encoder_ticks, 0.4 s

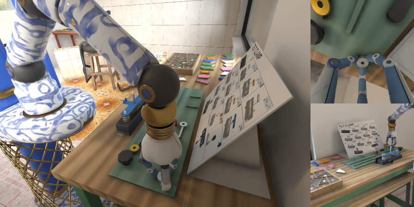R joints 11 48 -1 76 1 56 -12, 608 -117 874, -1 0 -100, 100 -1 -1, 24, tips 0 -19 146, 17 10 146, -18 10 147. Torso joints 521. Base. Camera 704 -356 1246, -34 79 -52, 93 36 -6
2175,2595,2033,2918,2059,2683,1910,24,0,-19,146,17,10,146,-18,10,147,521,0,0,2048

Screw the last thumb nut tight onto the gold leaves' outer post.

2175,2595,2033,2918,2059,2683,1910,9,0,-11,144,9,5,142,-7,5,142,521,0,0,2048
